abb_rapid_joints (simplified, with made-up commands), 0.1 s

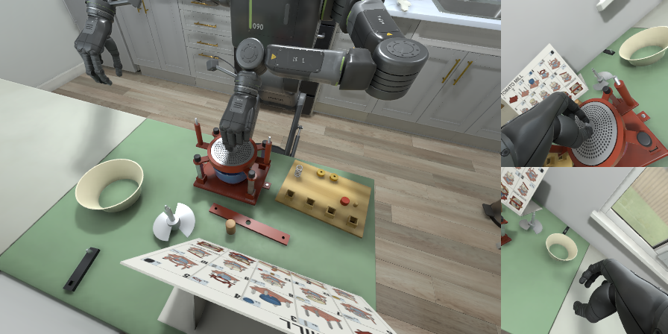R joints 122 88 -111 125 71 -67 41, 413 -374 231, 0 0 -100, 100 -1 0, 34, tips 15 22 124, 24 71 125, 7 71 125, -10 40 66, -22 39 60. L joints 86 23 -94 113 41 -88 92, 465 15 135, 5 1 -100, -100 1 -5, 0, tips 16 -37 124, 16 -57 126, 7 -45 63, -10 -43 56, -22 -42 51. Torso joints 270. Base. Camera 866 191 562, -62 -19 -76, -32 95 3
T_ROB_R: MoveAbsJ [121.8,88.4,-111.1,125.1,71.3,-66.5,41.2], v10, fine, tool0;
T_ROB_R: g_MoveTo 33.7;
T_ROB_R: Set_thumb [15.3,22.2,124.5];
T_ROB_R: Set_index [23.7,71.0,125.3];
T_ROB_R: Set_middle [6.7,70.8,125.2];
T_ROB_R: Set_ring [-9.9,39.9,65.7];
T_ROB_R: Set_little [-21.6,38.6,59.6];
T_ROB_L: MoveAbsJ [85.8,23.0,-93.8,113.1,41.0,-87.7,91.9], v10, fine, tool0;
T_ROB_L: g_MoveTo 0.0;
T_ROB_L: Set_thumb [15.7,-36.8,124.0];
T_ROB_L: Set_index [16.2,-57.4,125.6];
T_ROB_L: Set_middle [6.6,-44.9,62.9];
T_ROB_L: Set_ring [-10.1,-42.7,56.0];
T_ROB_L: Set_little [-21.9,-41.8,51.1];
Set_torso [270.4];
Set_base [0.0,0.0,0.0];

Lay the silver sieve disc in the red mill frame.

T_ROB_R: Set_thumb [15.5,22.2,124.4];
T_ROB_R: Set_index [23.8,70.9,125.2];
T_ROB_R: Set_middle [6.7,70.9,125.2];
T_ROB_R: Set_ring [-10.0,39.9,65.6];
T_ROB_R: Set_little [-21.1,39.1,59.3];
T_ROB_L: MoveAbsJ [85.0,22.9,-94.4,113.0,39.7,-87.4,92.4], v40, fine, tool0;
T_ROB_L: Set_thumb [17.4,-51.0,118.9];
T_ROB_L: Set_index [18.9,-41.4,119.5];
T_ROB_L: Set_middle [6.6,-45.0,63.1];
T_ROB_L: Set_ring [-10.2,-43.0,55.9];
T_ROB_L: Set_little [-21.5,-41.8,51.3];
Set_base [0.1,0.0,0.0];
